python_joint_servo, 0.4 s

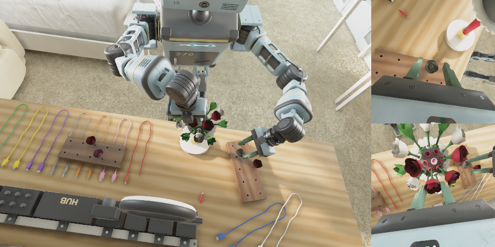R joints 135 14 -81 63 -73 97 -117, 596 -47 274, -3 26 -97, 18 95 25, 36. L joints 115 33 -75 63 108 -81 -54, 652 179 134, 1 -53 -84, -99 -11 6, 51. Torso joints 347. Base. Camera 961 -135 880, -51 8 -86, 5 100 7
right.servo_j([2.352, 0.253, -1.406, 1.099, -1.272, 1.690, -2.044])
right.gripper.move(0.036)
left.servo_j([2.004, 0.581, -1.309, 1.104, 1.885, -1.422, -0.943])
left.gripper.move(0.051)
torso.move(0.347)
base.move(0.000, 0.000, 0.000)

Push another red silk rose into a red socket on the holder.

right.servo_j([2.335, 0.260, -1.407, 1.126, -1.272, 1.678, -2.027])
right.gripper.move(0.031)
